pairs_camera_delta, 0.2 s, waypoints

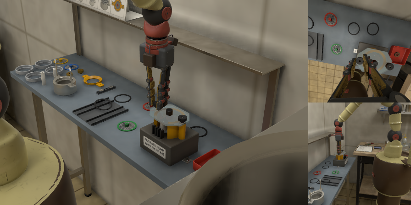R 9 -7 1263, 0 88 48, 83 27 -50, 24. Camera 748, 0 -88 -48

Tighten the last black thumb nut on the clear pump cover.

position x=+0 y=+0 z=-1 rotation rx=+0.0 ry=+0.0 rz=+0.1 grip=+15
